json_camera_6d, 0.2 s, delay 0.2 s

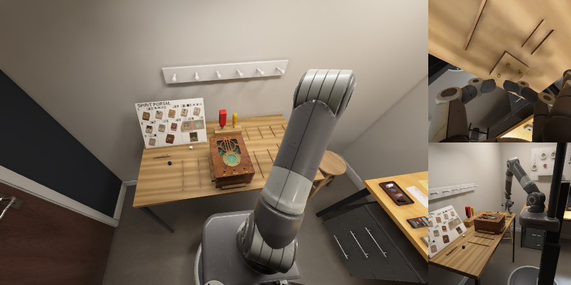R 488 160 865, 10 69 71, 78 -50 38, 13, tips 0 -19 157, 30 125 156, 0 17 160, -30 125 157. Base. Head -5 50. Camera 823, 0 -64 -77
{"arm": {"position": [0.488, 0.160, 0.865], "rotation": [-0.621, -0.514, 0.592, 0.777, -0.504, 0.378], "gripper": 0.013, "thumb": [0.000, -0.019, 0.157], "index": [0.030, 0.125, 0.156], "middle": [0.000, 0.017, 0.160], "ring": [-0.030, 0.125, 0.157]}, "base": [0.000, 0.000, 0.000], "head": [-0.093, 0.881]}

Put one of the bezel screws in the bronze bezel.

{"arm": {"position": [0.488, 0.163, 0.868], "rotation": [-0.620, -0.515, 0.592, 0.777, -0.508, 0.372], "gripper": 0.014, "thumb": [0.000, -0.020, 0.158], "index": [0.030, 0.125, 0.156], "middle": [0.000, 0.017, 0.160], "ring": [-0.030, 0.125, 0.157]}, "base": [0.000, 0.000, 0.000], "head": [-0.094, 0.881]}
